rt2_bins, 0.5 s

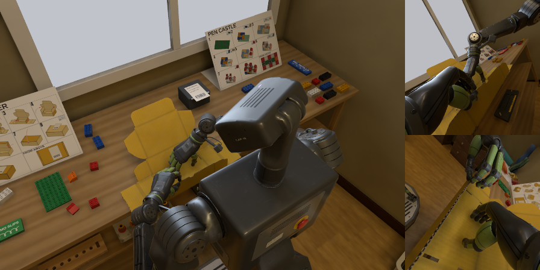R 448 -18 18, 8 1 -100, -2 100 1, 55, tips 16 11 124, 21 82 125, 4 81 125, -12 82 121, -27 84 109. L 365 63 75, 27 -56 -78, -61 53 -59, 6, tips 19 -43 119, 21 -60 122, 4 -68 123, -12 -70 121, -28 -72 109. Base. Camera -264 360 1082, 57 -37 -73, -55 -84 0

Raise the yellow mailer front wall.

0 128 128 128 128 128 128 149 127 129 128 128 128 128 128 128 128 128 128 128 128 128 128 156 125 116 133 145 140 176 125 149 135 129 120 131 128 125 130 128 126 128 128 126 128 128 128 128
